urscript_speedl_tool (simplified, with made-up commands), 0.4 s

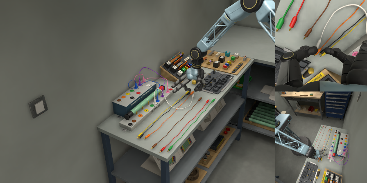R 291 1047 1667, -11 99 1, -99 -11 -3, 19, tips 0 -22 158, 30 125 157, 0 20 160, -30 125 157. Base. Camera 1099, -4 52 85, 100 7 0

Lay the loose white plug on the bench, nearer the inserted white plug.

speedl(in_tool([0.001, -0.001, 0.009, 0.03, 0.01, -0.02]), a=5)
rq_move(223)
set_thumb([0.000, 0.000, 0.000])
set_index([0.000, 0.000, 0.000])
set_middle([0.000, 0.000, 0.000])
set_ring([0.000, 0.000, 0.000])
set_base([0.000, 0.000, 0.000])
